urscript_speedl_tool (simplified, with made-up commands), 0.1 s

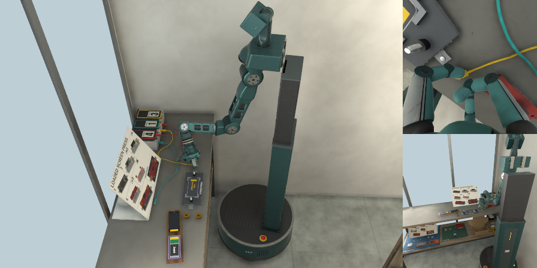R -131 1639 1465, 5 100 -1, -34 3 94, 22, tips 0 -20 137, -15 -9 103, -17 10 136. Base. Camera 1646, -3 69 72, 100 5 0

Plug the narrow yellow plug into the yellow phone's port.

speedl(in_tool([0.006, -0.002, 0.022, 0.00, 0.00, 0.00]), a=5)
rq_move(215)
set_thumb([0.000, 0.000, 0.000])
set_index([0.000, 0.000, 0.000])
set_middle([0.000, 0.000, 0.000])
set_base([0.000, 0.000, 0.00])
